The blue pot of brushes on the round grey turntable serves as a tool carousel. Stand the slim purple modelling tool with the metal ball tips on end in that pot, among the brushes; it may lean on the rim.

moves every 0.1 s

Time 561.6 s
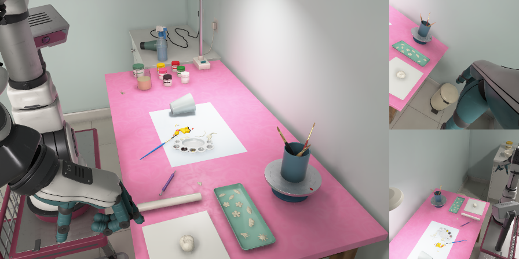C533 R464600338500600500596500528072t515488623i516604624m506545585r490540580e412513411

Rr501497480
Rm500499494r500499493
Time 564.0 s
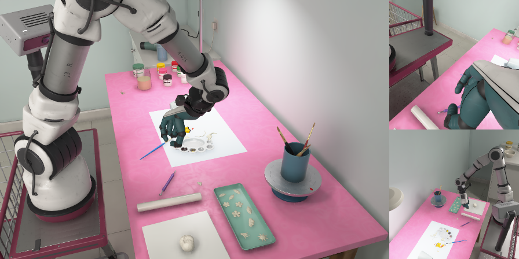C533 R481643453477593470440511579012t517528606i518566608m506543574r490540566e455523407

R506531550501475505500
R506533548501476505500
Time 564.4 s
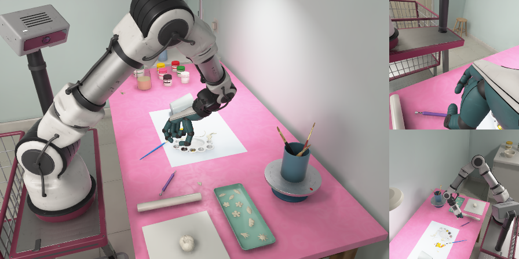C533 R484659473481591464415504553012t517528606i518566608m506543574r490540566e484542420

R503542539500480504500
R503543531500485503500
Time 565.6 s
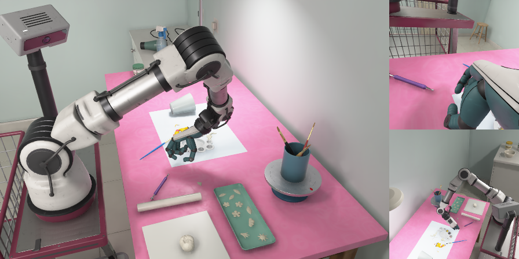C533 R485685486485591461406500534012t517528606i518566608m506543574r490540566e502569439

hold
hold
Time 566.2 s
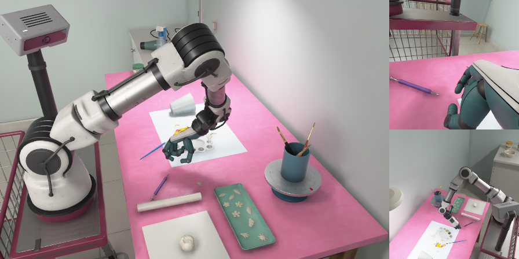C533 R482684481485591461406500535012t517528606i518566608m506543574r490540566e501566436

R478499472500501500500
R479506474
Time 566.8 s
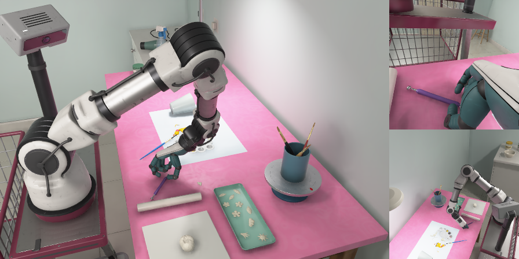C533 R472691468485591461407500536011t517529607i518565608m506543574r490540566e501565431

R498509499i500495500
R499504501i500495500
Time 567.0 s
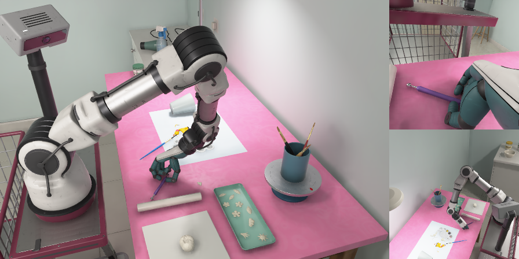C533 R472692468485591461407500536006t518532606i518562608m506543574r490540566e502567431

Ri501495500
Rt499502501
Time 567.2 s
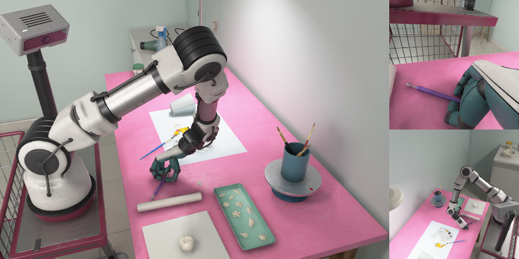C533 R472692468485591461407500536004t519533606i518559607m506543574r490540566e502567431

Rt499503501i500496501
Rt499503501i500496501
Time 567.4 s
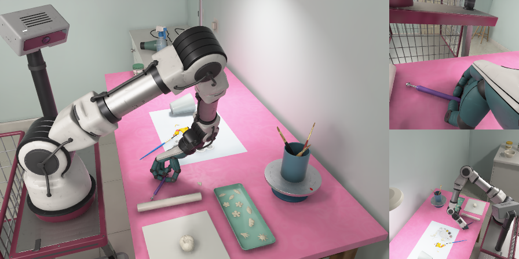C533 R472693468485591461407500536002t519534606i519557607m506543574r490540566e502567431

Rt499503501i500496501
Rt499500500i499500500
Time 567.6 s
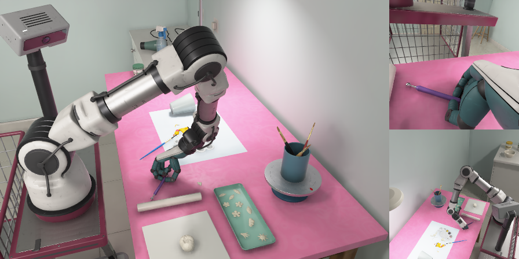C533 R472692468485591461407500536000t519535606i519556607m506543574r490540566e502567431

R499502499t499502498i500498498m501500499r500500498
R499498500t499505497i501495497m501500497r500500497
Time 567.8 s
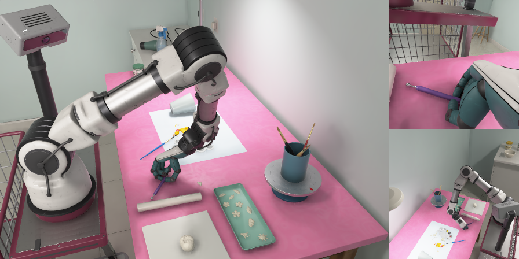C533 R472693468485591461407500536000t519535605i519556607m506543574r490540566e502567431

R499493500t500506497i501494497r500500497
R499486500t500506498i501495498m500500497r500500497
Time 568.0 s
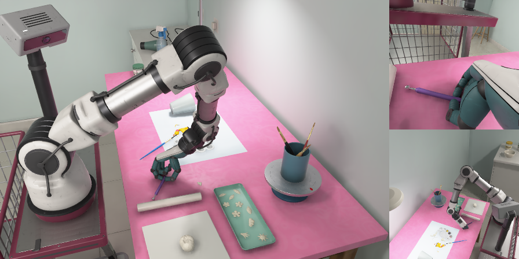C533 R472692468485591461407500536000t518535605i519555607m507543571r490540564e501566431

R500480500t500503499i500497499m500500497r500500497
R499476501t500502500m500500497r500500497
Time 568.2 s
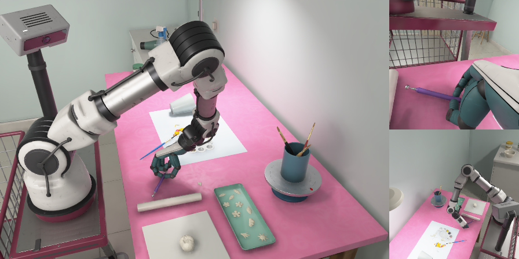C533 R472688468485591461407500536000t518536605i519555607m507543570r490541562e500563430

R499475500m500500497r500500497
R499483500m500500497r500501498
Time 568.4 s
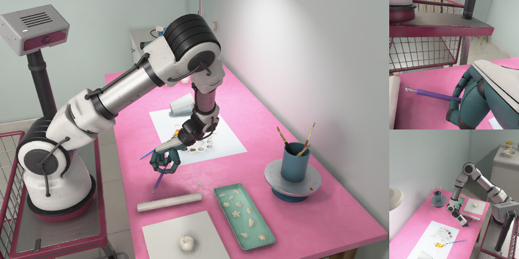C533 R472682468485591461407500536000t518535606i519555607m507543568r490541560e497559428

Rm500501498
hold
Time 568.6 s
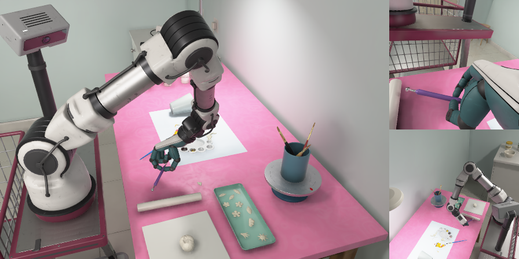C533 R472681468485591461407500536000t518535606i519555607m507544566r490541559e497558428

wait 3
R499499501
hold
R499499501
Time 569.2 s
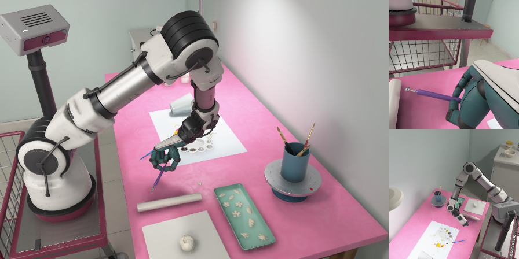C533 R472681468485591461407500536000t518535606i519555607m507544566r490541559e497558428

hold
hold
R504484499503502497500
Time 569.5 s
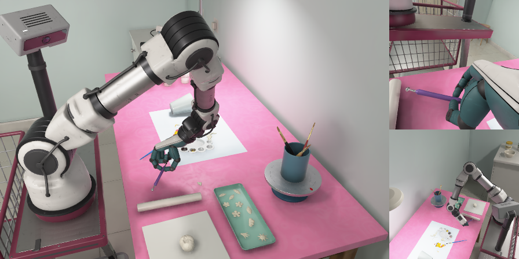C533 R472680468485591462407500536000t518535606i519555607m507544566r490541559e497558428

R510468498507503494500
R515458496510504491500
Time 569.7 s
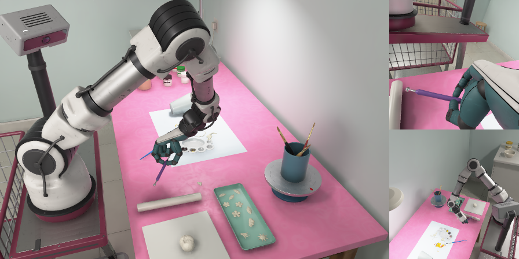C533 R475672468490594468408503539000t518535606i519555607m507544566r490541559e492551423

R521453494513506489500t501503498r500501499
R525451492515507487500m500500499
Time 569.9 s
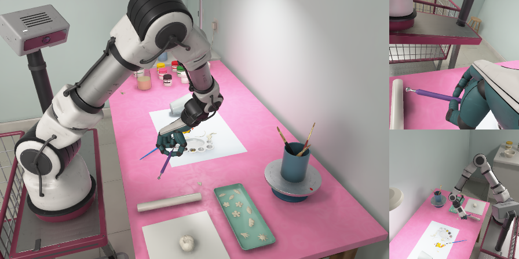C533 R481662466497598479411507544000t518535606i519555607m507544566r490542558e483542414

R529451491516507485500t501504498r500501499
R531453491517507485500t501505498i501496498m500500498r500501499
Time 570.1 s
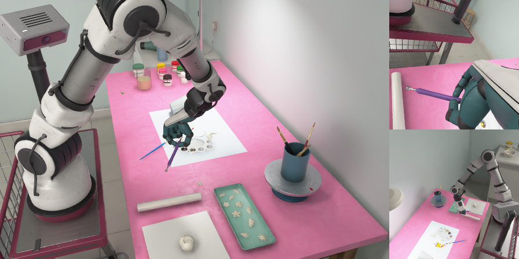C533 R488651465508599491414511550000t519535606i519555607m507544565r490543558e472533406

R534455491518507485500i501495498m500501498r500500498
R535459491518508484500t500506497i501494497e458482475
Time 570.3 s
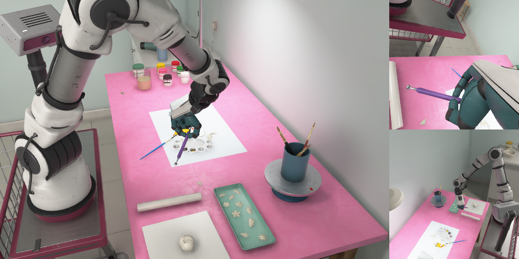C533 R496642463519598504419514556000t519536606i519555607m507545563r490543556e461528399

R537460491519508483500t500507497r500500499
R539462492519508483500
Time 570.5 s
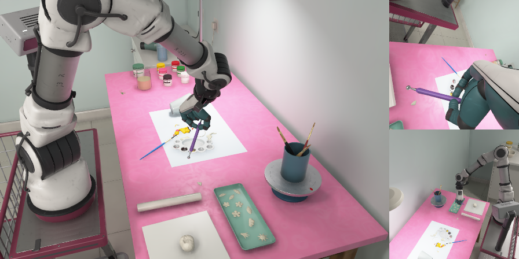C533 R505633462532593516424515563000t519536606i519555607m507545563r490543556e452524394

R541465492519508483500t501508497i502493497
R544466492519508483500
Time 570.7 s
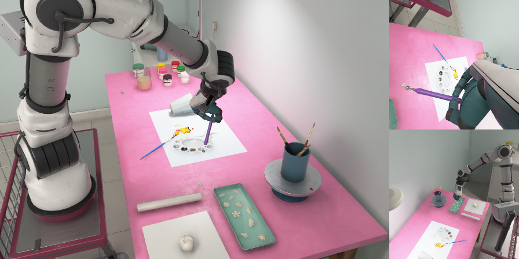C533 R515626460545586526430515570000t519536606i520555608m507545563r490543556e448524387

R545469493519508483500
R545473494518508484500i500492495e509529446
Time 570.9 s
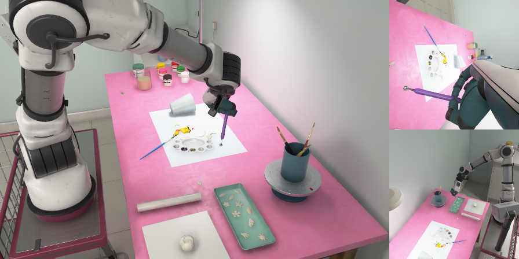C533 R526619459556575534437513576000t519536606i521555608m507545563r490543556e447528377

R546476494517507485500e519543440
R550479495517507485500e527554440
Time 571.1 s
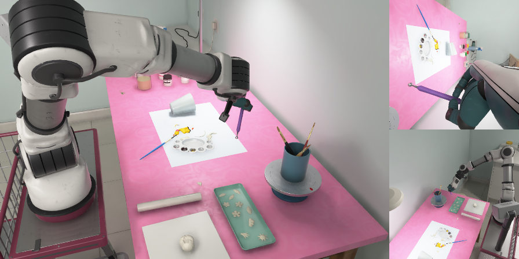C533 R537614457566564540442510581000t519536606i519555608m507545563r490543556e451536365

R551483497516507485500e532559450
R553490499515506486500e537564460
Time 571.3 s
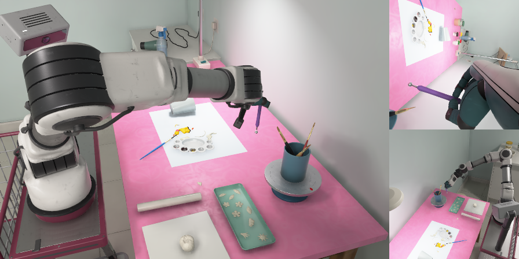C533 R549610457574552543447506585000t519536606i519555608m507545563r490543556e457548354

R553498501513505489500e540562473
R549507503508503493500e540552489
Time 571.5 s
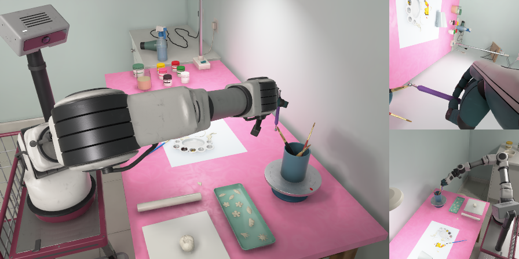C533 R562610457579542544450502587000t519536606i519555608m507545563r490543556e466562348

R540515505e535537502
R527520506
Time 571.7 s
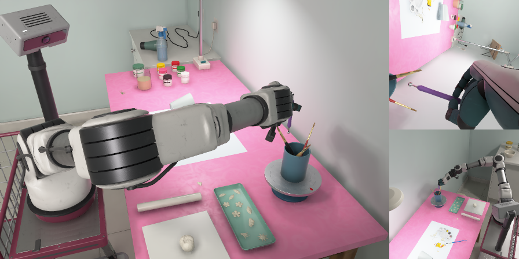C533 R570614457580541544451502587000t519536606i519555608m507545563r490543556e473570348

R515521506
R506512504t500506497i501494496
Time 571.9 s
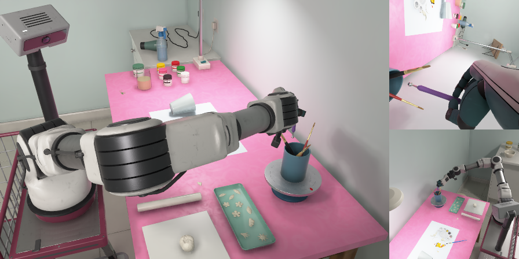C533 R573618458580541544450502587000t519536606i519555608m507545563r490543556e477574349

R501504502t500504498i501496497
Rt500503499i501497498r500500501
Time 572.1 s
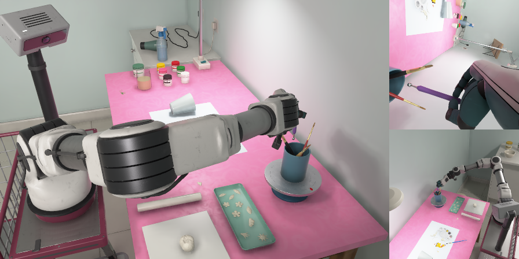C533 R573619458580541544451502587000t519536606i519555608m507545563r490543556e478575349

Rm500499501
Rm500499502
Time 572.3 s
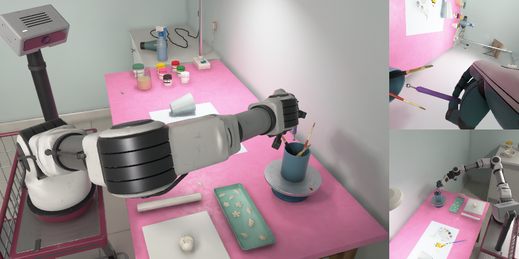C533 R573619459580541544451502587000t519536607i519555608m507545564r490543557e478575349

Rr500499501
R498498501
R498497501
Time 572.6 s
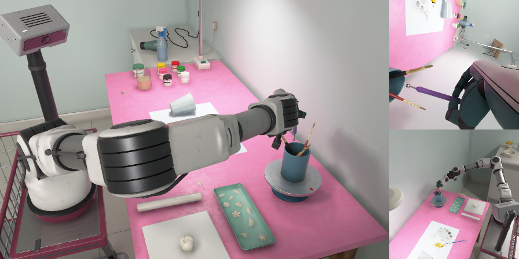C533 R573619459580541544451502587000t519536607i519555608m507544565r490542557e478575349

hold
hold
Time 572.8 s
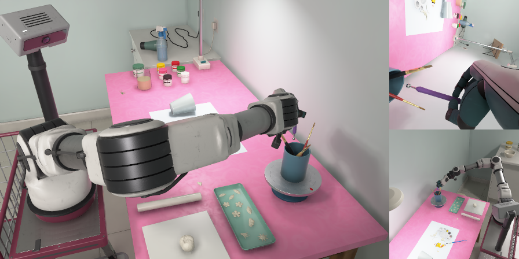C533 R573618459580541544451502587000t519536607i519555608m507544565r490542557e478575349

hold
R496505497499500499500
R493513493498499498500
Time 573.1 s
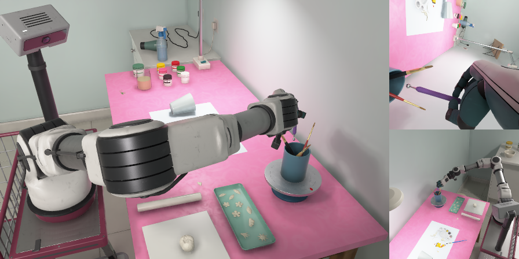C533 R572620458580541544451503587000t519536607i519555608m507544565r490542557e478575349

R493520492497498497500e499518489
R495525493497498497500
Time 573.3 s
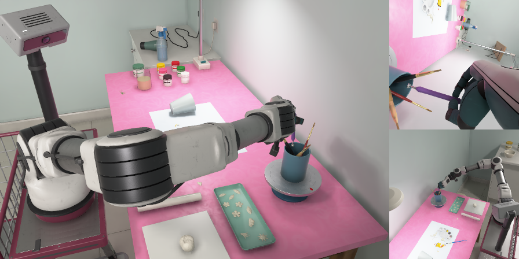C533 R571624456580540544450506586000t519536607i519555608m507544565r490542557e477578346

R496528495498498498500
R497527497
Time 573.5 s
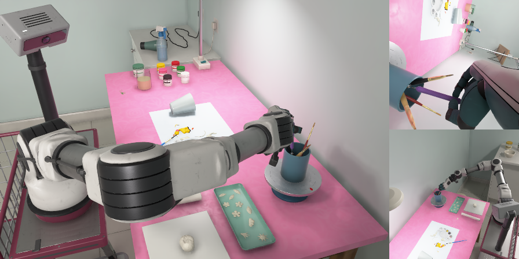C533 R570631455580539545448508585000t519536607i519555608m507544565r490542557e478583344

R499526498e505527493
R500525499e505527494
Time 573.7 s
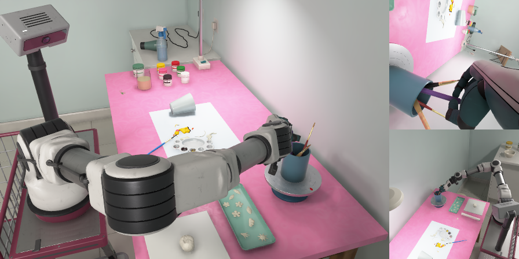C533 R570637454580539545448508585000t519536607i519555608m507544565r490542557e479589343

R501521499e505519497
R501518500e504515499
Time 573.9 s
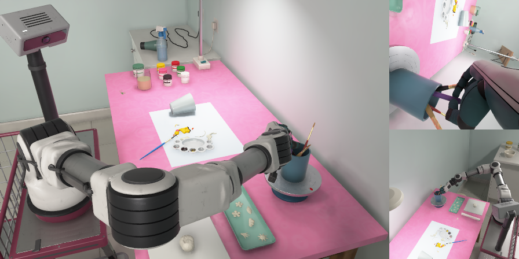C533 R571642454580539545448508585000t519536607i519555608m507544565r490542557e480594342

R500515500e503512499
R500510500
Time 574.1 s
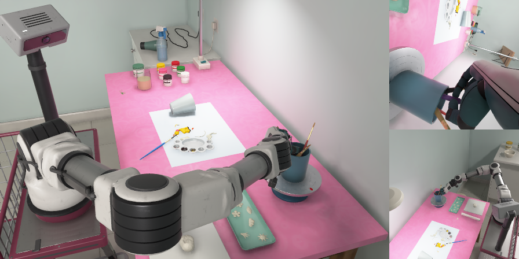C533 R571646454580539545448508585000t519536607i519555608m507544565r490542557e481596342

R499504500
hold
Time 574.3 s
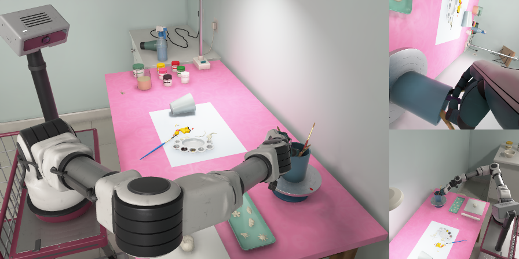C533 R571647454580539545448508585000t519536607i519555608m507544565r490542557e481597342

hold
hold
Rt500502499i500498499
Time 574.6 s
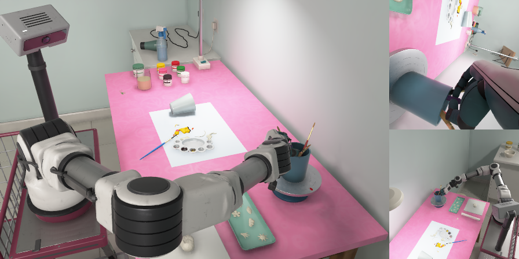C533 R571647453580539545448508585000t519536607i519555608m507544565r490542557e481597342

Rt501500500i500499500
Rt500498500i500502500
